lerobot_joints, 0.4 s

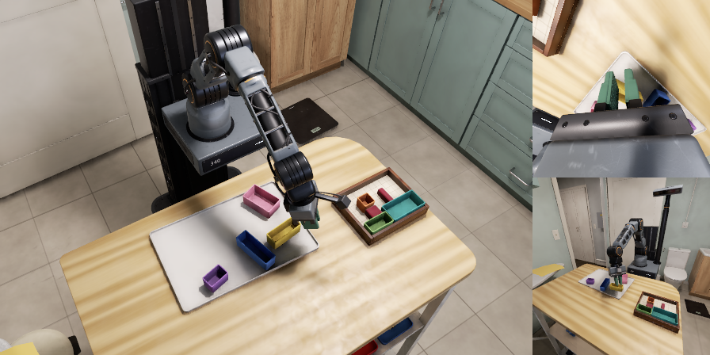R joints 3 32 87 16 52 -60, 604 13 970, 19 21 -96, 74 -67 0, 14. Torso joints 467. Base. Camera 1104 -433 1930, -54 34 -77, 53 85 0
{"j1.pos": 3.0, "j2.pos": 31.6, "j3.pos": 86.9, "j4.pos": 16.3, "j5.pos": 51.9, "j6.pos": -59.9, "grip.pos": 14, "t1.pos": 466.8, "forward.pos": 0.0, "left.pos": 0.0, "turn_left.pos": 0.0}

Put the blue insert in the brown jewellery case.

{"j1.pos": 13.0, "j2.pos": 27.0, "j3.pos": 95.2, "j4.pos": 16.3, "j5.pos": 44.6, "j6.pos": -47.9, "grip.pos": 14, "t1.pos": 466.8, "forward.pos": 0.2, "left.pos": 0.0, "turn_left.pos": 0.0}
